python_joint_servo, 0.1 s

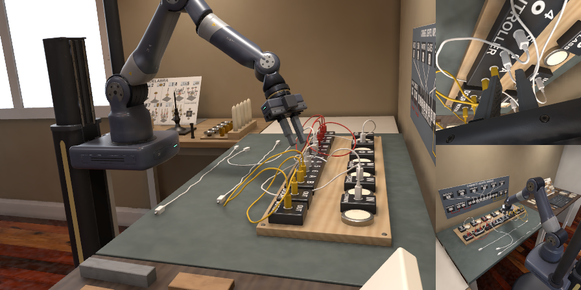R joints 6 46 80 -35 31 66, 643 -129 941, 40 -34 -85, 70 71 5, 21. Torso joints 525. Base. Camera 815 -1194 1187, -34 91 -22, 94 33 -7
arm.servo_j([0.107, 0.805, 1.397, -0.606, 0.547, 1.149])
arm.gripper.move(0.021)
torso.move(0.525)
base.move(0.000, 0.000, 0.000)

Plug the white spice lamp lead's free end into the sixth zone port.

arm.servo_j([0.120, 0.692, 1.375, -0.274, 0.725, 0.991])
